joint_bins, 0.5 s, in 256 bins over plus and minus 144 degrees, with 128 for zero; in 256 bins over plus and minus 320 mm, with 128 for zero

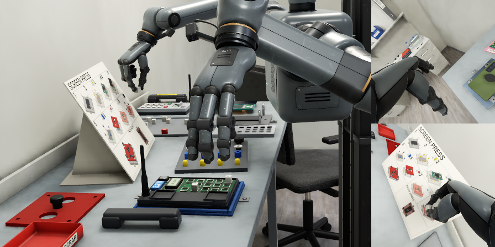R joints 94 112 -92 130 103 -46 7, 502 -307 192, -3 1 -100, 87 50 -2, 1, tips 17 33 124, 24 57 125, 6 44 70, -13 40 62. L joints -42 61 64 134 53 -106 61, 283 597 249, -1 2 -100, -39 -92 -2, 96, tips 17 13 122, 29 -106 123, 6 -107 125, -18 -107 121. Torso joints 636. Base. Camera 297 1381 460, 4 -97 -23, -100 -2 -6

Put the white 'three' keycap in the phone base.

133 113 130 126 143 123 107 0 128 128 128 128 128 128 128 128 128 128 128 128 128 128 128 128 128 128 128 255 128 128 128 128 128 128 128 128 128 128 128 128 128 128 128 128
